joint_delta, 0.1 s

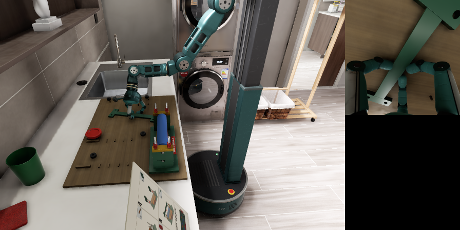R joints -5 27 63 38 -76 107, 547 105 10, 0 0 -100, -30 -95 0, 28, tips 0 -31 137, 16 9 133, -15 9 135. Torso joints 835. Base. Camera 410 1110 672, -6 -83 -56, -100 9 -2

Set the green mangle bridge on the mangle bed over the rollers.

R498503494499504500485t500520489i490493492m514490487 B500500500
